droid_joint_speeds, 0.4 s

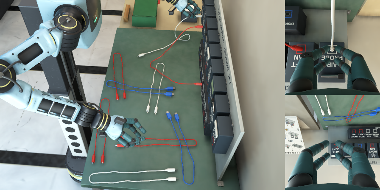R joints 69 122 -126 135 -62 -22 41, 331 -419 227, 85 0 -53, 0 100 0, 14, tips 19 -15 131, 19 15 131, -19 15 131, -19 -15 131. L joints 48 79 -81 103 0 -24 -1, 565 407 219, 85 1 -53, -1 100 0, 12, tips 19 14 131, 19 -14 131, -19 -13 131, -19 13 131. Torso joints 899. Base. Camera 395 -964 1112, -6 64 -76, 100 9 0

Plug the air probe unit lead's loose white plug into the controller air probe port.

[0.00, 0.00, 0.00, 0.00, -0.01, 0.00, 0.00, 0.88, 0.000, 0.000, 0.000, 0.000, 0.000, 0.000, 0.000, 0.000, 0.000, 0.000, 0.000, 0.000, -0.02, 0.10, 0.01, 0.12, -0.01, -0.02, 0.03, 0.89, 0.000, 0.000, 0.000, 0.000, 0.000, 0.000, 0.000, 0.000, 0.000, 0.000, 0.000, 0.000, 0.000, 0.000, 0.000, 0.000]
